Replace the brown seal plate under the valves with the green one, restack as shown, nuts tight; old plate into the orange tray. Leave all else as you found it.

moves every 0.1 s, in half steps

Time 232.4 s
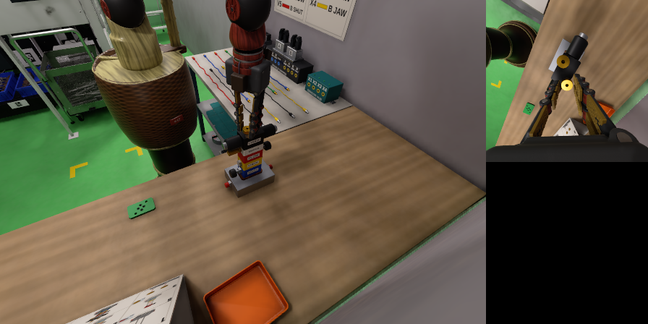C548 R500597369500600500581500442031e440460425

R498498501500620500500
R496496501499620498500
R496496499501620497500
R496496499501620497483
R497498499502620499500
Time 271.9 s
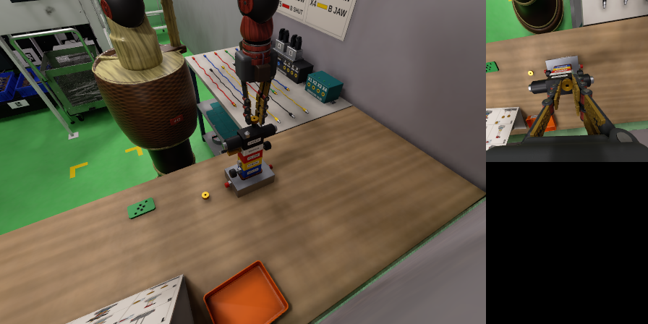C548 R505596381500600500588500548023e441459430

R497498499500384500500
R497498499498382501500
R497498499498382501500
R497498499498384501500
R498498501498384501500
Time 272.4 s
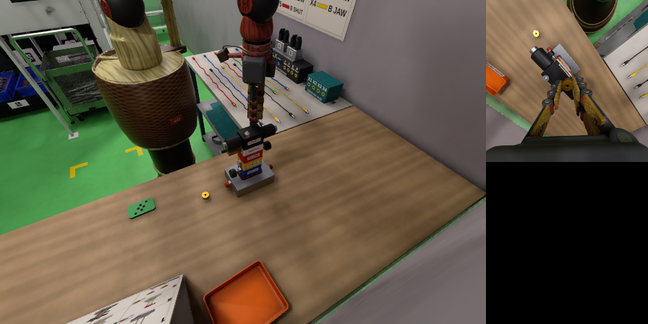C548 R505596381500600501506499600023e441459430

R496498501498384501500
R496498501498382501500
R496498501497382499500
R496498501497384499500
R496498501497384499500
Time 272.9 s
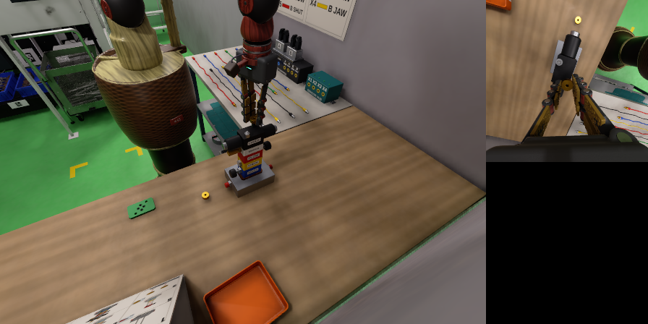C548 R505596381500600501418500558023e441459430

R496498499497384499500
R496498499497384499500
R496498499497384499500
R496498499497388499510
R496498499498408501507
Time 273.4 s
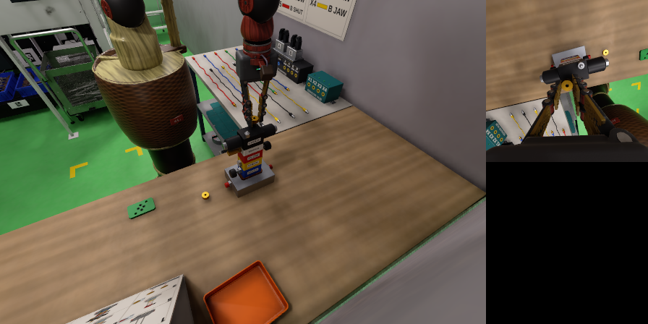C548 R505596381500600500407500463023e441459430

R496498499500436500500
R496498499500466500500
hold
Re511494494
hold
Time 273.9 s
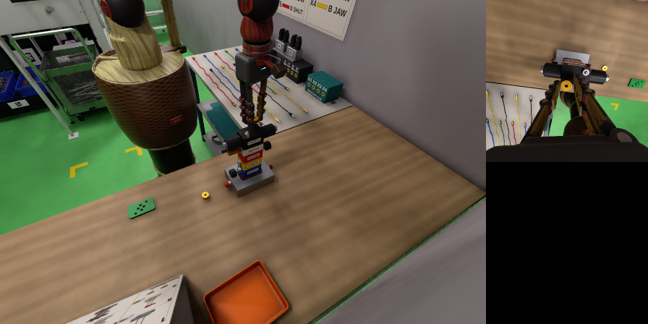C548 R505597381500600500423500437031e441459430

hold
hold
hold
R496496499500546500500
R496496501500592500500
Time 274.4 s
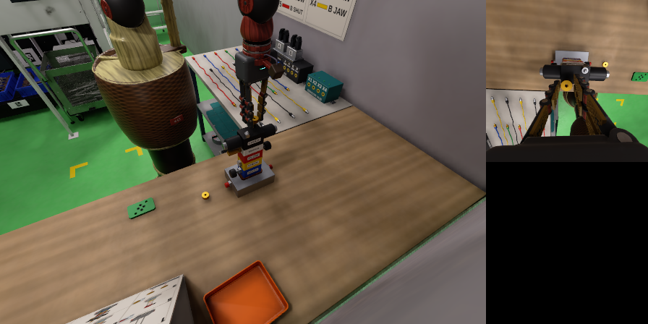C548 R505597381500600500412500453031e441458430

R498496501499618498500
R498496501499620498500
R496498499502620499500
R496498499502620499500
R497498499502620499500
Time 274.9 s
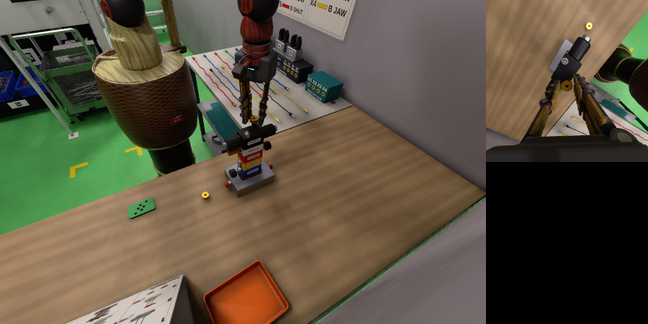C548 R505597381500600500415500552031e441459430

R498496501499620498500
R496496501500620500500
R496496501502620499500
R498498501502620499500
R497498499501620497500
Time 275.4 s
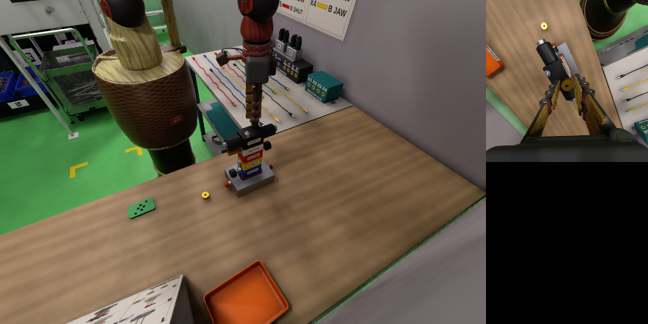C548 R505597381500600500502500600031e441459430

R496496499500620500500
R496496499500620500500
R496496501502620499500
R498498501501620497500
R496496499502620499500
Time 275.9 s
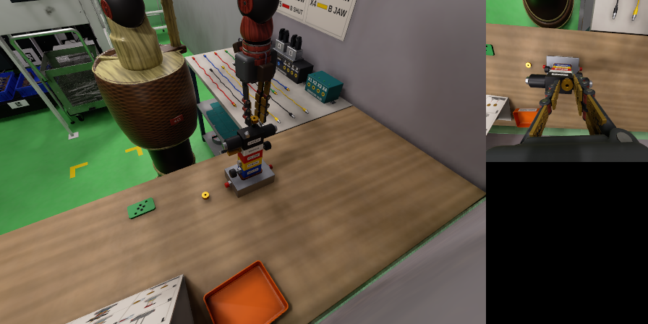C548 R505597381500600500587500549031e441459430

R496496501500620500500
R498496501500620500500
R498498501499620498500
R496498499501620497500
R496496499501620497500
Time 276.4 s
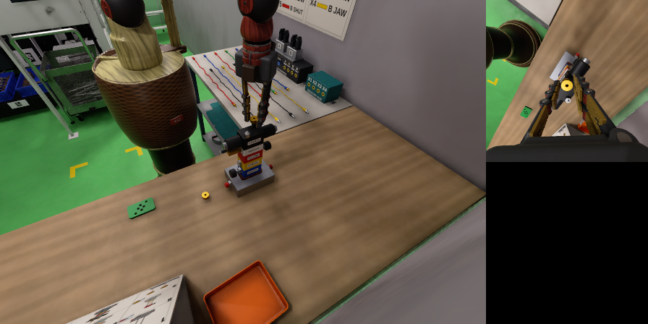C548 R505597381500600500586500449031e441459430

R496496501502618499500
R498496501502618499500
R498498501502620499500
R497496499500620500483
R496496501500620500500
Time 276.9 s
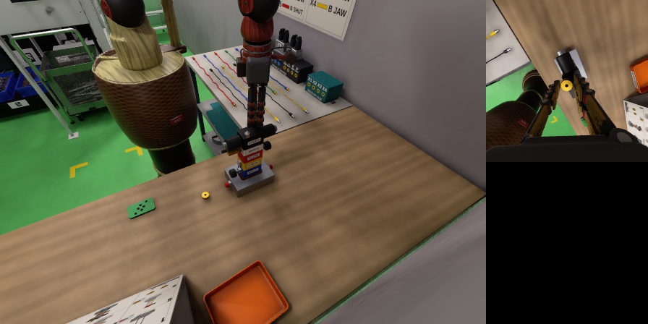C548 R505597381500600500500500400031e441459430

R496496501499612498500
R496498501499574498500
hold
R497496499500506500500
hold
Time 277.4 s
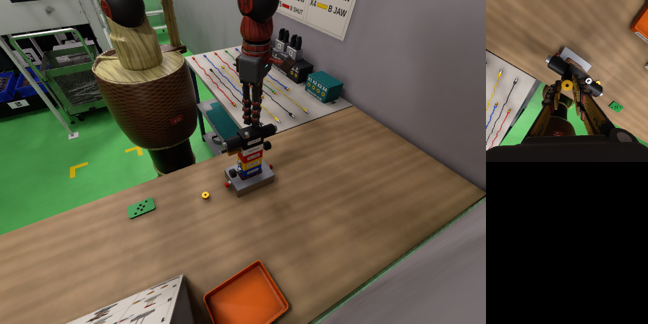C548 R505597381500600500457500409024e441459430

hold
hold
hold
R497496499500454500500
R497496499500410500500
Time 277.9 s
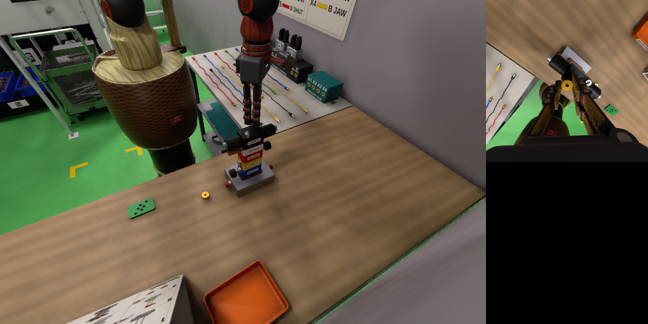C548 R505597381500600500475500403023e441459430

R497496499498384501500
R497496499498382501500
R497496499498382501500
R497496499500384500500
R497496499499384498500
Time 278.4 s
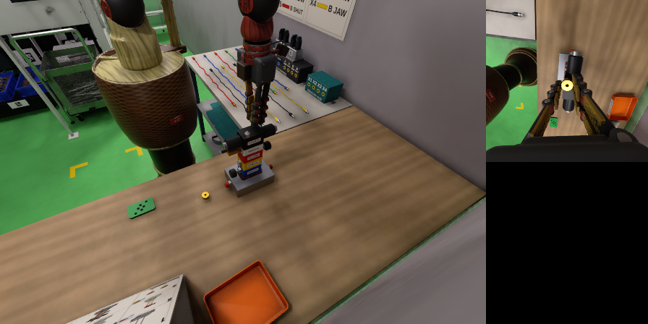C548 R505597381500600500569500428023e441459430

R497496499499384498500
R497496499498384501500
R498496501498384501500
R498496501498382501500
R498496501500382500500
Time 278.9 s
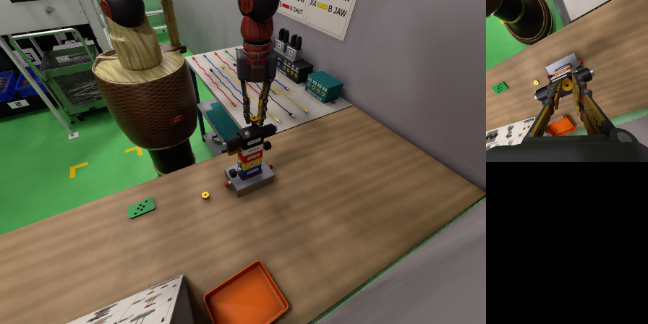C548 R505597381500600500598500520023e441459430

R498496501500384500500
R496496501500384500500
R496496501498384501500
R496498501498384501500
R496498501498384501500
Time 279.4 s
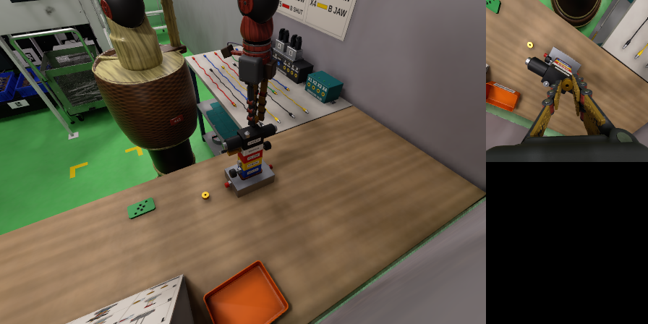C548 R505596381500600500535500594023e441459430

R496498501498384501500
R496498499498382501500
R496498499498382501500
R496498499498384501500
R496498499498384501500
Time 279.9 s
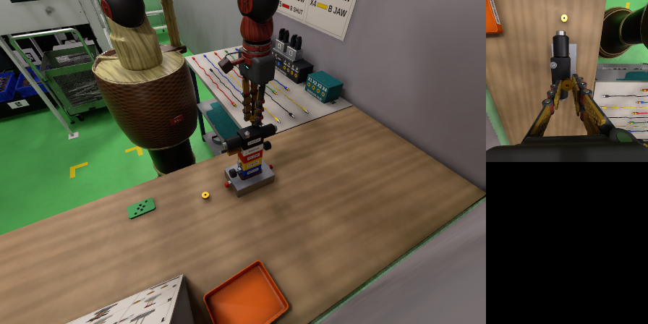C548 R505596381500600501440500580023e441459430

R496498499498384501500
R496498499498384501500
R496498499498384501500
R496498499498382501500
R496498499497382499500
